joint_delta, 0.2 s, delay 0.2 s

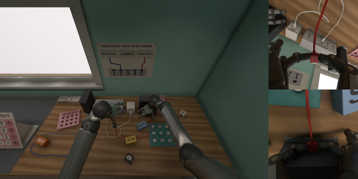R joints 27 2 -13 66 -37 -76 -50, 636 -115 788, 21 6 -97, -15 99 3, 21, tips 0 -22 128, 23 79 144, 0 17 131, -23 78 144. L joints 4 8 -17 124 -15 -96 -33, 528 141 974, 52 1 -85, -33 92 -19, 16, tips 0 20 129, 23 -78 145, 0 -14 131, -23 -77 146. Torso joints 823. Base. Head 0 44. Camera 136 0 1554, 72 0 -70, 0 -100 0

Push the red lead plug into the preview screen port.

R458501504555522505537509t500496500i500521487m500505499r500521488 L500500500501500500500485t500492496i500500500m500511494 B500500500 E500500
